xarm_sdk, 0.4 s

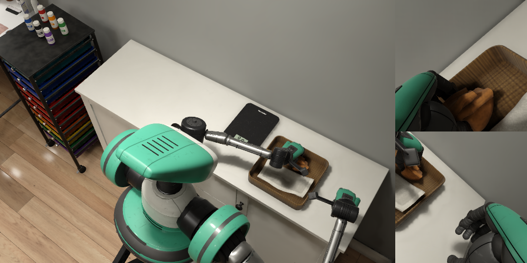R 459 -371 956, 0 2 -100, 97 26 0, 34, tips 15 22 124, 21 71 126, 4 72 126, -13 72 122, -28 74 109. L 593 -121 828, 15 0 -99, -99 -6 -15, 14, tips 15 -30 124, 21 -60 125, 4 -59 125, -13 -55 122, -27 -56 110. Base. Camera -282 -512 2328, 39 43 -82, 70 -72 -5
right.set_servo_cartesian([459.3, -371.0, 956.1, 180.0, -1.0, 105.2])
right.set_gripper_position(303)
right.move_thumb(15.3, 22.3, 124.4)
right.move_index(21.1, 71.5, 125.7)
right.move_middle(3.8, 71.6, 125.6)
right.move_ring(-12.6, 71.9, 121.6)
right.move_little(-27.6, 74.0, 109.3)
left.set_servo_cartesian([592.7, -121.3, 828.0, -171.4, -0.3, -86.4])
left.set_gripper_position(128)
left.move_thumb(15.5, -30.3, 124.2)
left.move_index(20.8, -60.1, 125.4)
left.move_middle(3.8, -59.4, 125.4)
left.move_ring(-12.5, -54.7, 122.1)
left.move_little(-27.2, -56.2, 109.6)
base.move(0.0, 0.0, 0.0)

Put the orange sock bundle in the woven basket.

right.set_servo_cartesian([459.1, -371.1, 955.9, 180.0, -1.1, 105.2])
right.set_gripper_position(302)
right.move_thumb(15.3, 22.2, 124.4)
right.move_index(21.1, 71.3, 125.7)
right.move_middle(3.9, 72.1, 125.4)
right.move_ring(-12.5, 71.8, 121.3)
right.move_little(-27.8, 73.6, 108.9)
left.set_servo_cartesian([592.6, -120.3, 824.4, -171.5, -0.3, -86.5])
left.set_gripper_position(118)
left.move_thumb(15.4, -31.6, 124.0)
left.move_index(20.8, -60.5, 125.7)
left.move_middle(3.8, -59.1, 125.3)
left.move_ring(-12.5, -54.1, 121.9)
left.move_little(-27.1, -56.1, 109.6)
base.move(0.0, -0.2, 0.0)
